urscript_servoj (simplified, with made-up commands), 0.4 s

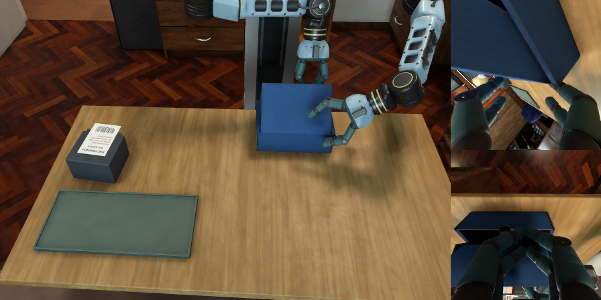R joints 74 5 -94 98 51 -90 6, 421 73 112, 37 -1 -93, 2 100 0, 0, tips 18 -7 130, 19 6 130, -19 6 130, -19 -7 130. L joints 68 32 -88 55 140 -60 -128, 571 87 97, -1 -82 -58, 58 46 -67, 67, tips 18 41 131, 19 -41 131, -19 -41 131, -19 41 131. Torso joints 709. Base. Camera 1323 -124 802, -69 -4 -73, -3 100 -2
right: servoj([1.2855, 0.0816, -1.6334, 1.7179, 0.8946, -1.5716, 0.1082])
right: rq_move(255)
right: set_thumb([0.018, -0.007, 0.130])
right: set_index([0.019, 0.006, 0.130])
right: set_middle([-0.019, 0.006, 0.130])
right: set_ring([-0.019, -0.007, 0.130])
left: servoj([1.1895, 0.5649, -1.5404, 0.9663, 2.4379, -1.0545, -2.2281])
left: rq_move(103)
left: set_thumb([0.018, 0.041, 0.131])
left: set_index([0.019, -0.041, 0.131])
left: set_middle([-0.019, -0.041, 0.131])
left: set_ring([-0.019, 0.041, 0.131])
set_torso([0.709])
set_base([0.000, 0.000, 0.0000])

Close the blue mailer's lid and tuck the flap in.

right: servoj([1.2438, 0.0805, -1.6748, 1.7089, 0.8470, -1.5374, 0.1295])
right: set_thumb([0.018, -0.005, 0.130])
right: set_index([0.019, 0.003, 0.129])
right: set_middle([-0.019, 0.002, 0.129])
right: set_ring([-0.019, -0.003, 0.129])
left: servoj([1.1550, 0.5852, -1.5070, 0.9983, 2.4042, -1.0488, -2.3965])
left: rq_move(102)
left: set_thumb([0.018, 0.041, 0.132])
left: set_middle([-0.019, -0.042, 0.131])
